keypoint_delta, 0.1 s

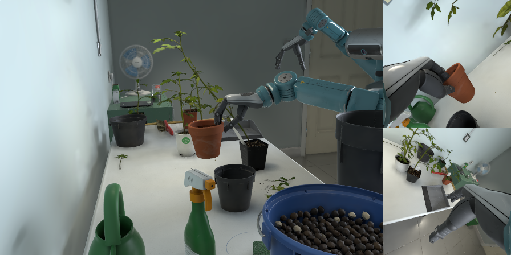R 426 132 1543, 0 100 0, -77 0 64, 96, tips 15 -12 123, 21 106 124, 4 106 125. L 84 258 1024, -50 86 -1, 86 50 3, 4, tips 14 -35 124, 21 -54 125, 4 -55 126. Camera 484, -1 24 97, 100 4 0

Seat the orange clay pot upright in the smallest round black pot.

R501500500499500500499499500 L519493496494496484503500479t504473488i498518491m501513493
